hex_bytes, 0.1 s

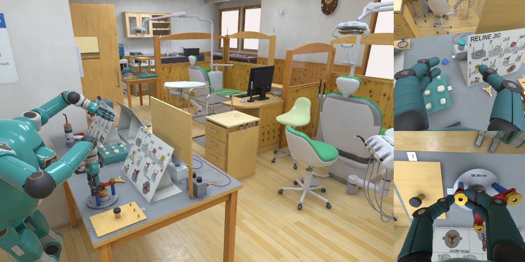R -482 699 1105, 2 100 0, -62 1 79, 16, tips 0 -17 146, 12 17 146, -12 17 147. L -519 487 1554, 80 57 18, 25 -5 -97, 73, tips 0 46 145, 12 -45 147, -12 -44 147. Base. Camera 801, 0 35 94, 100 1 0

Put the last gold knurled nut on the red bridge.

8067FF802802803AAAFD38008008008008008008008008008008008008008008006A7800800800800800800800800800800800800
